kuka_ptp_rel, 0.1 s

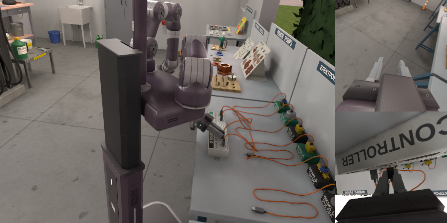R joints -55 70 35 81 111 -63 7, 335 -115 923, 46 -78 -42, 86 50 2, 17. L joints 24 22 60 99 47 -56 2, 348 466 1047, 26 78 -57, 95 -31 2, 44. Torso joints 888. Base. Camera -487 -810 1605, 50 72 -48, 83 -55 6

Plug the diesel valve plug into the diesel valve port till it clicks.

R: PTP_REL {A1 -0.02, A2 0.31, A3 -0.02, A4 -0.28, A5 0.02, A6 0.00, A7 0.02}
R: GRIP(0.0)
L: PTP_REL {A1 0.02, A2 -0.05, A3 0.01, A4 0.05, A5 -0.03, A6 -0.01, A7 0.02}
